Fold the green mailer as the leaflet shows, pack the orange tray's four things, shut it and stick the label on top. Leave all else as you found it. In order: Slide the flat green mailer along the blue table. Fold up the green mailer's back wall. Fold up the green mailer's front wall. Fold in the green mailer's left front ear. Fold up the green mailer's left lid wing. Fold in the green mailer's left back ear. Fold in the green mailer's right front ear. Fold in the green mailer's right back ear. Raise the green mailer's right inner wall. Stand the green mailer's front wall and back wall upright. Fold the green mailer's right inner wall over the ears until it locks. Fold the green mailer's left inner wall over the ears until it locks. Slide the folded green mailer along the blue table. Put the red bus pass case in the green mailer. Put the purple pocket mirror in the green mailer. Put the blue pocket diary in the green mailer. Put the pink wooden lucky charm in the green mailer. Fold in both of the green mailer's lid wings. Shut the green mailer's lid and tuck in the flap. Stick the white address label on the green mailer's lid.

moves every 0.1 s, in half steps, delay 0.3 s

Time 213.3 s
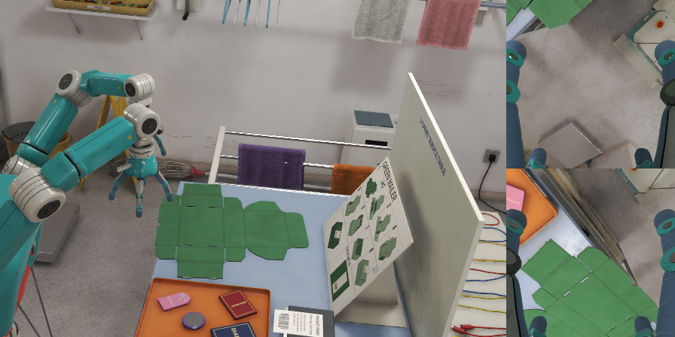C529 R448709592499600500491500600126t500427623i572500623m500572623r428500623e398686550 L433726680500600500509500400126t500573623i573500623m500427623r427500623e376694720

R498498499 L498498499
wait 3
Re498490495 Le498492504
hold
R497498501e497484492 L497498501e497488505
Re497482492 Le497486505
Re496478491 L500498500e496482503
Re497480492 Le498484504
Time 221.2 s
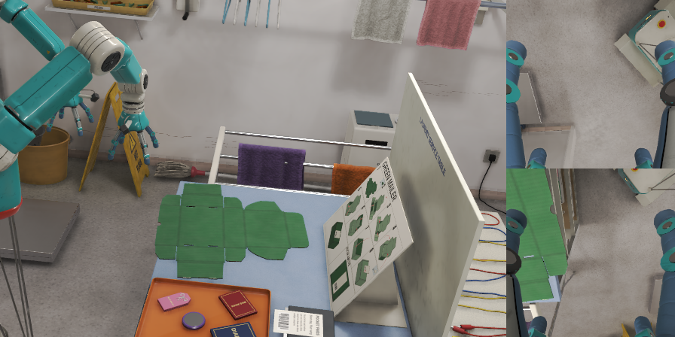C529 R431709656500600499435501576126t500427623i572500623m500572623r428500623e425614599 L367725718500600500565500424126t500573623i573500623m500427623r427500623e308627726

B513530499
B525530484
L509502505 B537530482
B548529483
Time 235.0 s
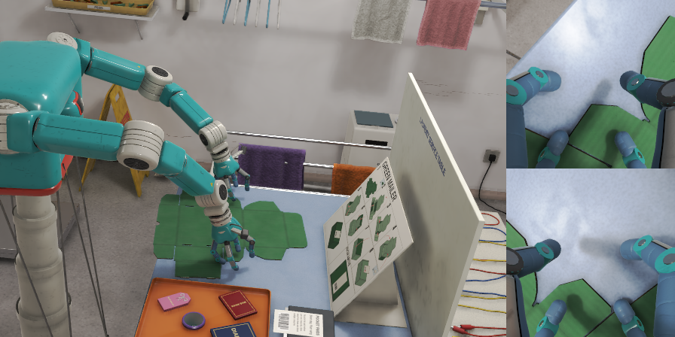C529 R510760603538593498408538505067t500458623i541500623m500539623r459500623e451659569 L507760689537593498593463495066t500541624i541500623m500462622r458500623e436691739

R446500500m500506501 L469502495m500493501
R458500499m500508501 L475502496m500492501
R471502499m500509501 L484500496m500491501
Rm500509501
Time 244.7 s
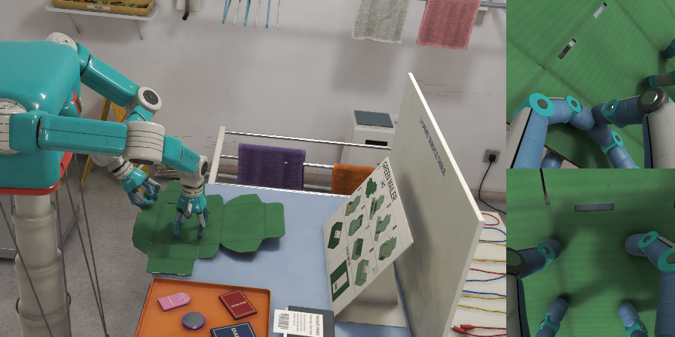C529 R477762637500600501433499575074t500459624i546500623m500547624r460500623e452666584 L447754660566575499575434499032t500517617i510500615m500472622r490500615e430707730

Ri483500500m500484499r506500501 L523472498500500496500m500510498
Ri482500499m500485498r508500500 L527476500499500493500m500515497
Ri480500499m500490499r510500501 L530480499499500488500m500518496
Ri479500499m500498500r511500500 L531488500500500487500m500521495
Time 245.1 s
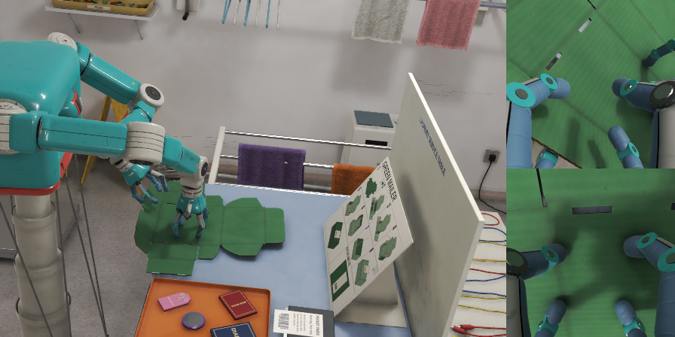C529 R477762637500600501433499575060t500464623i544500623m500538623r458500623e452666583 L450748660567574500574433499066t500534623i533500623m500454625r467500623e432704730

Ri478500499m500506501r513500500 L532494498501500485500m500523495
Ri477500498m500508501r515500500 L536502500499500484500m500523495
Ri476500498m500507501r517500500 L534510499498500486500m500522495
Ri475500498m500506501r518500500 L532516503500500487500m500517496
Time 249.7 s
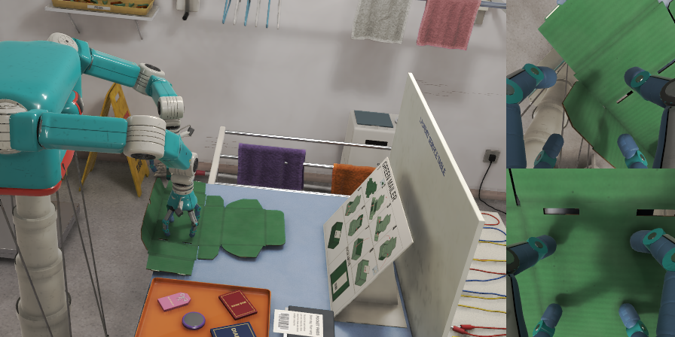C529 R470761636500600500431500572079t500454623i548500623m500547623r453500623e452662583 L456742686500600500600500508078t500546623i545500623m500454623r454500623e429695753

R496528498
R496532498i498500501m500499501
R496536498i498500502m500499502r501500501
hold
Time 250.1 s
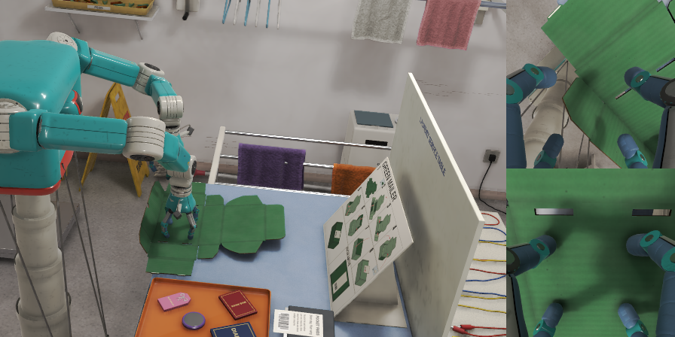C529 R469762637500600500430500572079t500454623i547500622m500546622r453500622e452663583 L455741686500600500600500508078t500546623i545500623m500454623r454500623e429694753

Ri497500502r502500501
hold
Ri497500503m500499503r502500502
Rt500501500i496500503
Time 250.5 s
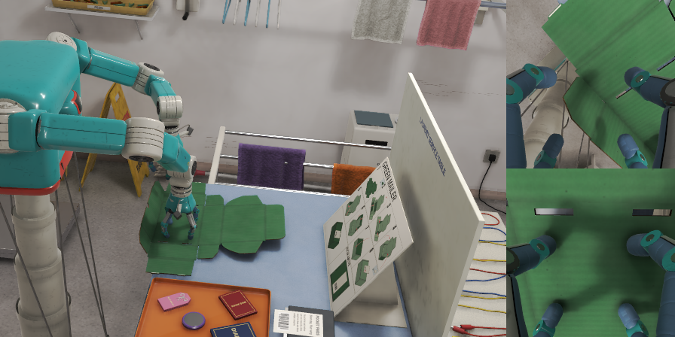C529 R469762637500600501430499572079t500454623i547500622m500546622r453500622e452664583 L455741686500600500600500508078t500546623i545500623m500454623r454500623e429694753

L502506501502504501500
Rm500499502r502500501 L498518504502508501500
R496536498 L496536503499512502500
R496534498i496500502 L495554502499514502500
Ri495500502r503500501 L504554497500510500500
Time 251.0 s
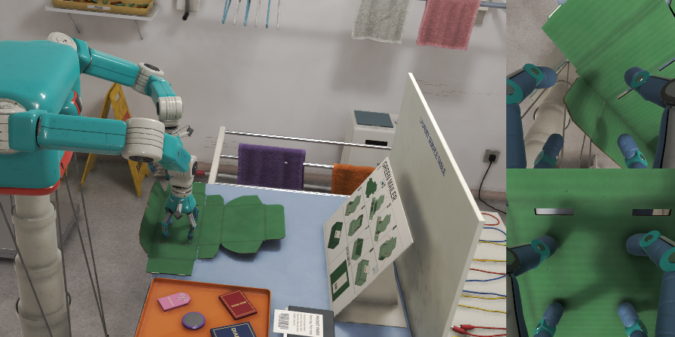C529 R469762637499600501430499572078t500455623i547500623m500546623r454500623e452664582 L454743686500600500600500505078t500546623i545500623m500454623r454500623e429695753

L520540492
L539522486
Rm500499501 L556504479
L559494467
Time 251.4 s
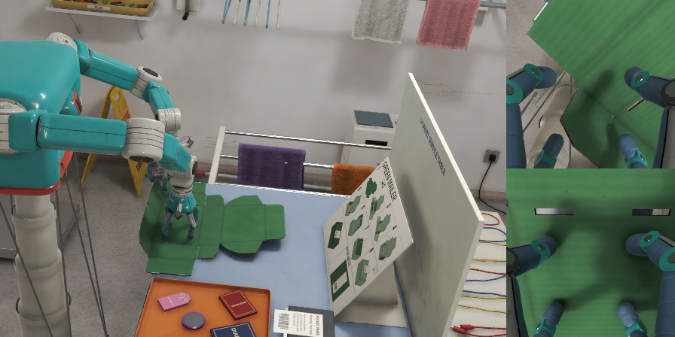C529 R469762637499600501430499572078t500455623i547500623m500546623r454500623e452664582 L455753685500600500600500498078t500546623i545500623m500454623r454500623e427699752

Ri494500502 L555496454
L539506441m500502500
L519516436m500503500
L499522441
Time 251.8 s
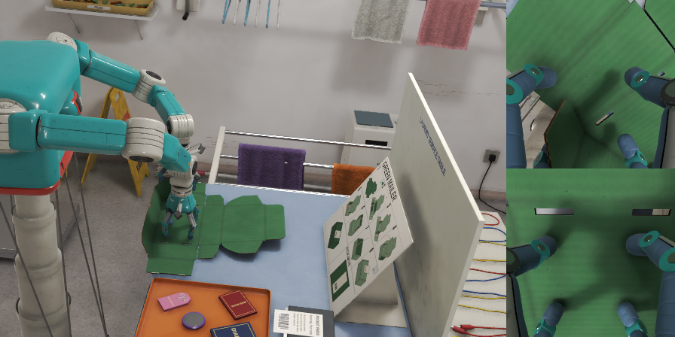C529 R469762637499600501430499572078t500455623i547500623m500546623r454500623e452664582 L466754678499600500600501498079t500546623i545500623m500453623r454500623e432698742

Ri493500502r504500501 L486524453
Rm500498501 L483520467
L488512483
L495504493
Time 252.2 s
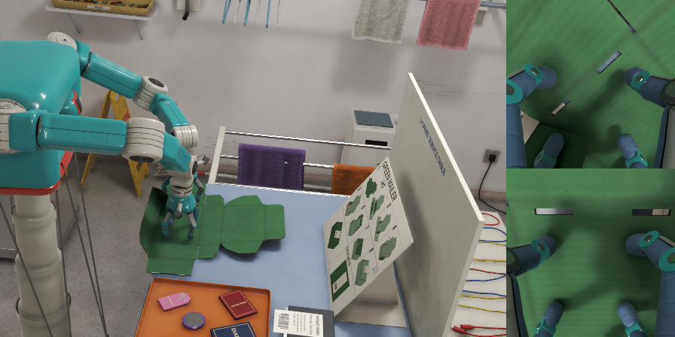C529 R469762637499600501430499572078t500455623i547500623m500546623r454500623e452664583 L466758666499600500600501498077t500546623i545500623m500455623r454500623e434700731

Lm500499500
Ri492500502 L502500501
Lm500498500
Ri492500501
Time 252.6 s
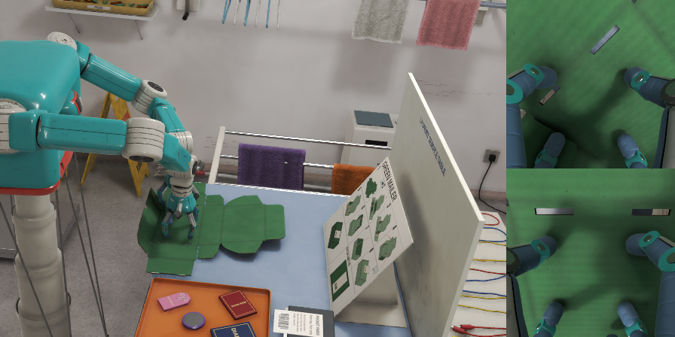C529 R469762637499600500430499572078t500455623i547500623m500546623r454500623e452664583 L464759663500600500600500498076t500546623i545500623m500456623r454500623e434701729

Lm500497500
Rr505500500
Lm500497500
Ri491500501 Lm500497500
L503502504m500497500
Lm500497500
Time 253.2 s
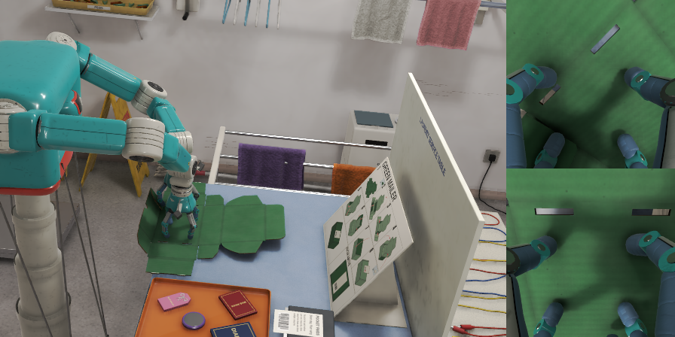C529 R469762637499600501430499572078t500455623i547500623m500546623r454500623e452664583 L465760664500600500600500499077t500546623i545500623m500455623r454500623e434701729

Lm500497500
hold
Ri490500501
hold
Rm500498500r506500501 L504496502
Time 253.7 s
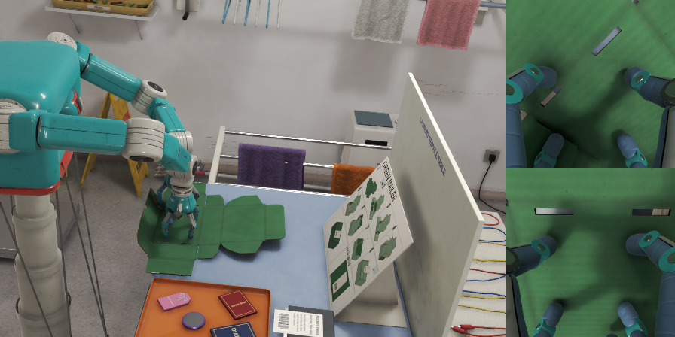C529 R469762637499600501430499572078t500455623i547500623m500546623r454500623e452664583 L465760664500600500600500499078t500546623i545500623m500454623r454500623e434701729

L506492505
L512480517
Ri489500501 L514466530
Rm500498501 L510454546
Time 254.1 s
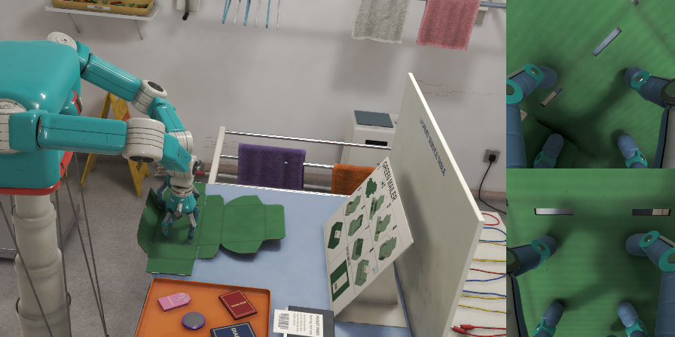C529 R469762637499600500430499572078t500455623i547500623m500546623r454500623e452664583 L465759664500600500600500499078t500546623i545500623m500454623r454500623e434701730

L504446558m500499500
Ri488500501 L501446564497498501500m500501500
L505454561494492504500m500502500
L520470548486478506500
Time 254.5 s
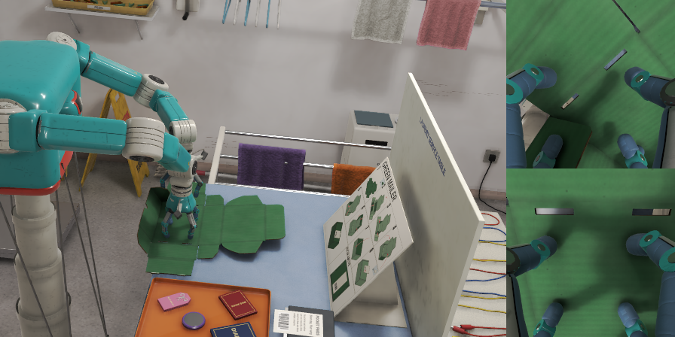C529 R469762637499600500430499572078t500455623i547500623m500546623r454500623e452664583 L466750674500600500600500498080t500546623i545500623m500452623r454500623e434696738

L538486531476466508500
Rr507500501 L554500516468454511500
Ri487500501 L564506506464446513500
L563508500462446512500
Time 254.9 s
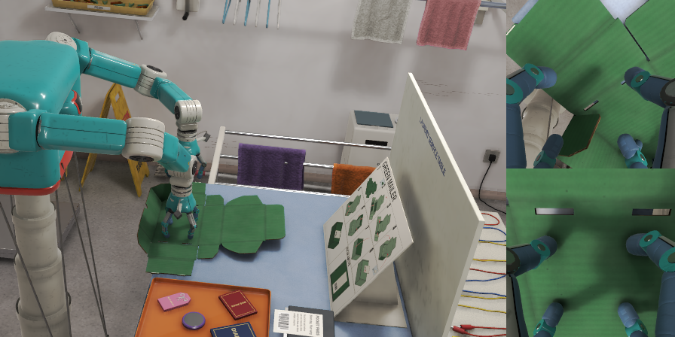C529 R469762637499600500430499572078t500455623i547500623m500546623r454500623e452664583 L470743683497599489599504513078t500546623i545500623m500454623r454500623e431694749

L563508500461444511500
L564510501461442511500
Ri486500501 L563510500462444512500
L563508500461444511500
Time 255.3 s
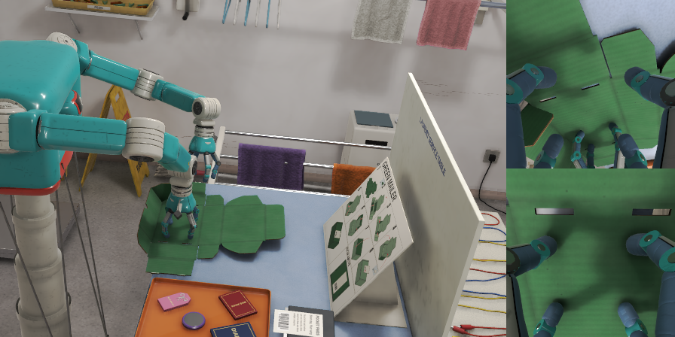C529 R469762637499600500430499572078t500455623i547500623m500546623r454500623e452664583 L483744683498592461585522548078t500546623i545500623m500454623r454500623e428699750

Rm500497501 L564508501461444511500
L563510500461444511500
Ri485500501 L564510499461442511500
L562510498462442512500
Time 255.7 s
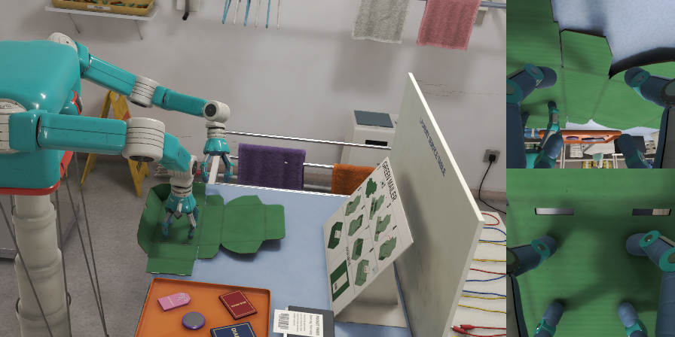C529 R469762637499600500430499572078t500455623i547500623m500546623r454500623e452664583 L497746683512577438557546568078t500546623i545500623m500454623r454500623e425705747

L560510497462444512500
L560510497463446511500
L557514498466450510500
Ri484500500m500497501 L551520497474462507500
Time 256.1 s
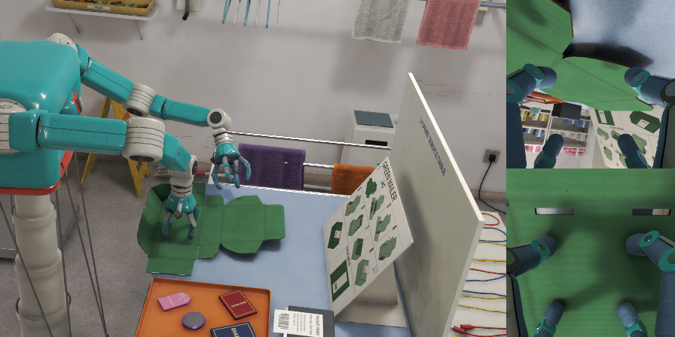C529 R469762637499600500430499572078t500455623i547500623m500546623r454500623e452664583 L510747682534560427522570568078t500546623i545500623m500454623r454500623e423711742

L541524494484476505500
Rr508500500 L529524483492488503500
L514520471498496499500
Rr508500501 L498504463503502490500
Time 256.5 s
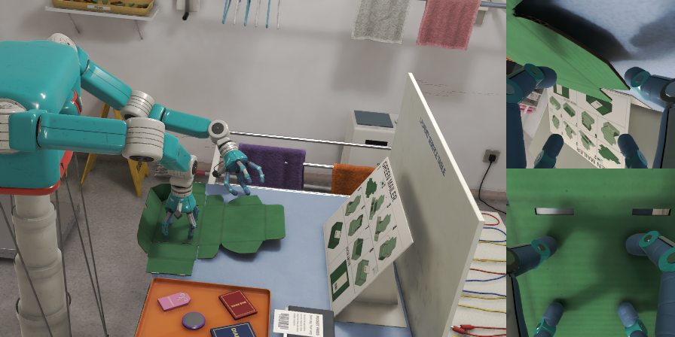C529 R469762637499600500430499572078t500455623i547500623m500546623r454500623e452664583 L521751682551548429499583555078t500546623i545500623m500454623r454500623e424714734

Ri483500500 L485484463503506481500
L464468473506514467500
L449458485510522454500
L440454494511530447500
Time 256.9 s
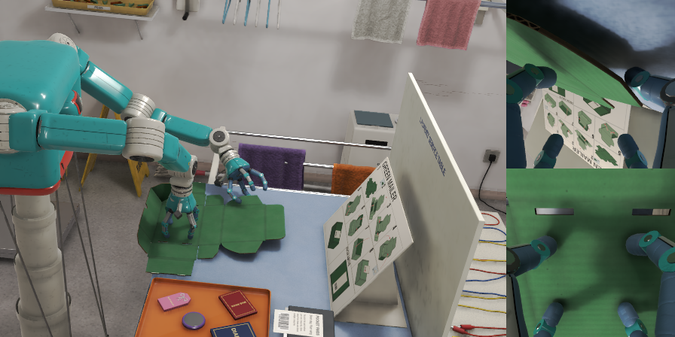C529 R469762637499600500430499572078t500455623i547500623m500546623r454500623e452664583 L521751675555544429504583555078t500546623i545500623m500454623r454500623e423716730

Rr508500500 L439456501513538448500
Ri482500499 L442462504515544452500
L445466506518548455500
L446470509523550460500t500499499
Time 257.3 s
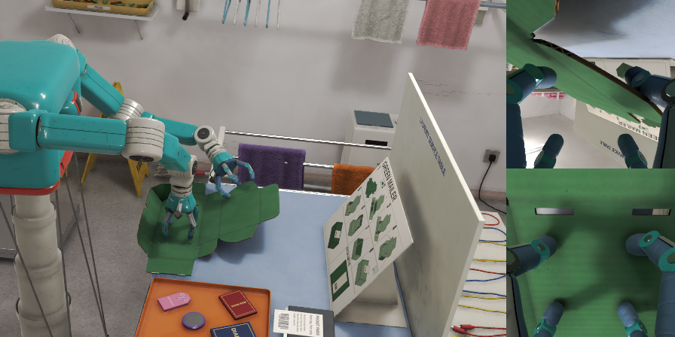C529 R469762637499600500430499572078t500455623i547500623m500546623r454500623e452664583 L508742673553531421545569556078t500546624i545500623m500454623r454500623e412724739

L446474509528552463500
L449478508530552463500
Ri482500499r509500500 L448482510532550463500
L445486510535548462500
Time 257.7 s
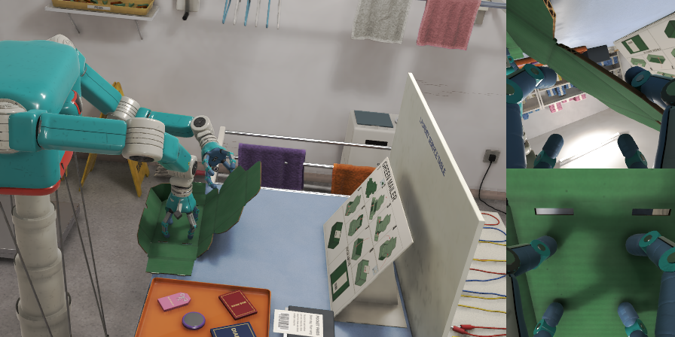C529 R469762637499600501430499572078t500455623i547500623m500546623r454500623e452664583 L495735674531531410581541542078t500546623i545500623m500454623r454500623e411722745

Ri481500499 L443492511537546463500
L436498510535542462500
L433504509532536463500e486484545
L441510506527526469500
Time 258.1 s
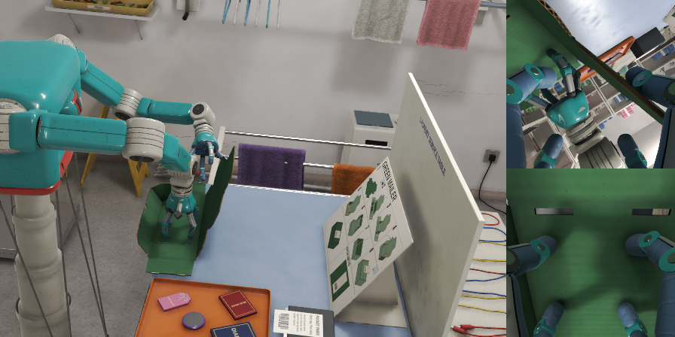C529 R469762637499600501430499572078t500455623i546500623m500546623r454500623e452664583 L482733676510549413599507516079t500547623i545500623m500454623r454500623e412717753

L455510504518518478500t500497501
L475506501511510488500
L494502499503502499500t500493501
L520496497492494512500t500491500
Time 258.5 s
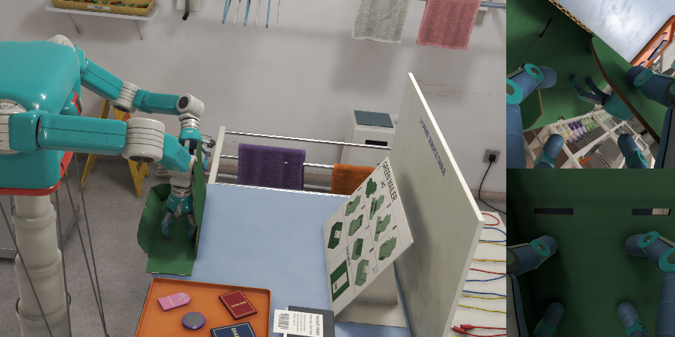C529 R469762637499600501430499572077t500455623i546500623m500546623r454500623e452664582 L470734678508563423598482495082t500550623i545500623m500454623r454500623e408715761

L541492494483486520500t500490500
L566494493476478530500
L582502497471472535500t500495500
L590516508474474529500t500497500
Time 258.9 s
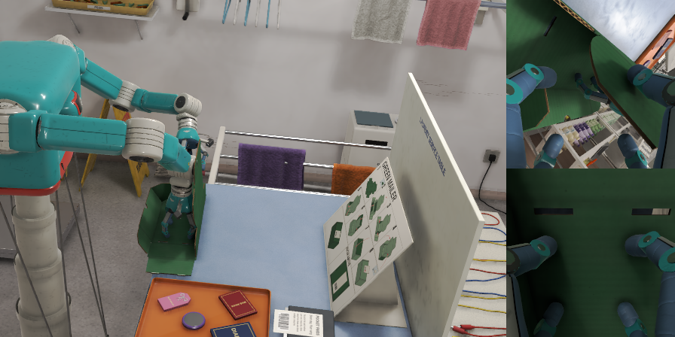C529 R469762637499600501430499572077t500455623i546500623m500546623r454500623e452664582 L472734678507561421599486498077t500545623i545500623m500454623r454500623e410715759

L589530523483480520500t500499499
L578538542492488512500
Rm500498501 L561538553t500501499
Ri481500500r509500501 L540528549t500503500
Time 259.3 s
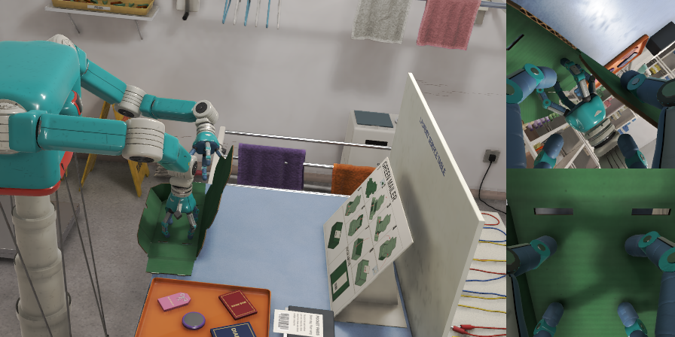C529 R469762637499600501430499572077t500455623i546500623m500546623r454500623e452664583 L490736679510548413598508516074t500541623i545500623m500454623r454500623e417715750

L524516537t500504500
L512508520
L505502507500500500500
hold
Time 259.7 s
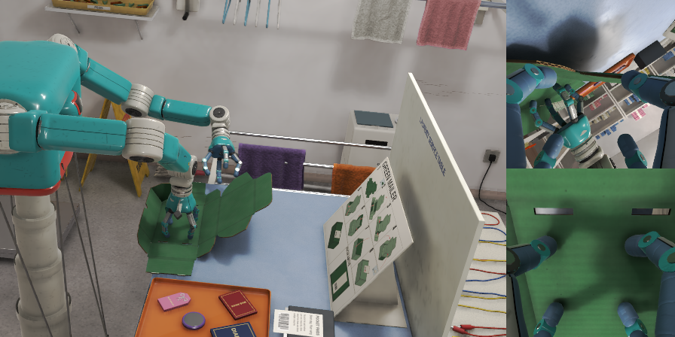C529 R469762637499600501430499572077t500455623i546500623m500546623r454500623e452664583 L499742689511547412598510517076t500544623i545500623m500454623r454500623e422711746

Ri482500500
Rr509500500
L500502500506500505500
R496532498 L496502498516500513500
L492500498527500518500
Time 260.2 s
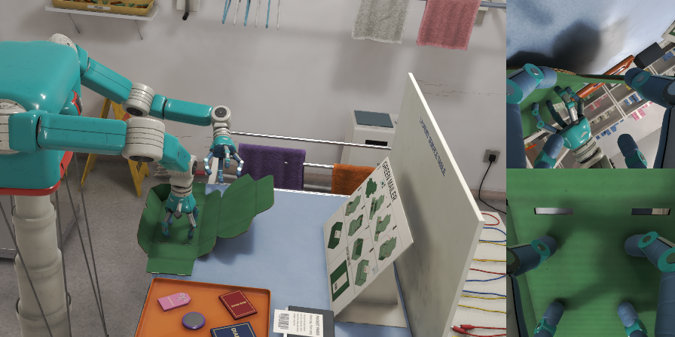C529 R469762637499600500430499572077t500455623i546500623m500546623r454500623e452664583 L499743689511547412598510517078t500545623i545500623m500454623r454500623e422711746

R496530498 L487498495536502523500
L484498496542504528500
Ri482500499 L484500496545502530500
L482502495545502530500
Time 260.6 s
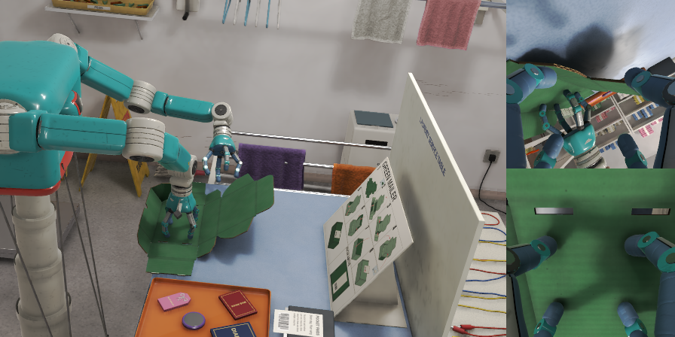C529 R469762637499600500430499572077t500455623i546500623m500546623r454500623e452664583 L496743689503563422596519519078t500545623i545500623m500454623r454500623e425707747

L482502495545504530500
Rm500499501 L483500494545504530500
L485502495544502529500
L487510495539502524500
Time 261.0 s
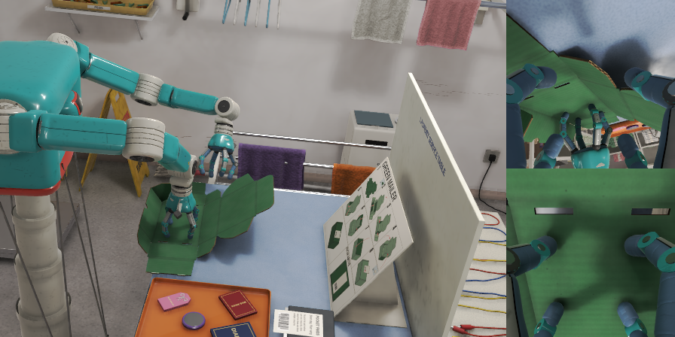C529 R469762637499600500430499572077t500455623i545500623m500545623r454500623e452664583 L492744689485584447591532526078t500545623i545500623m500454623r454500623e432698742

Ri483500499 L488522496530502520500
L492536498521502513500
L496546498
L500542496504500502500
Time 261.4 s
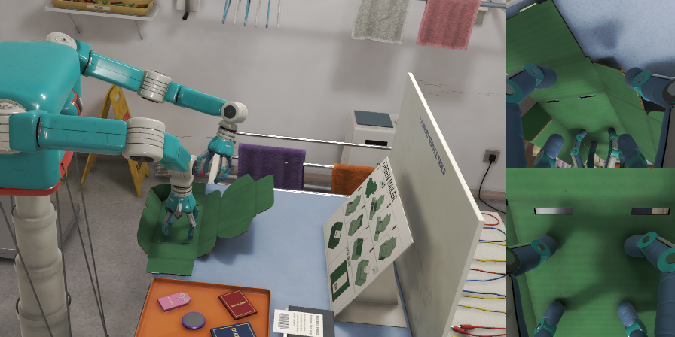C529 R469762637499600500430499572077t500455623i545500623m500545623r454500623e452664583 L488747688469591473585539534078t500545623i545500623m500454623r454500623e438691730

Rr508500500 L501532489
Ri484500499 L503516477500500500500
L500502469
L493492470
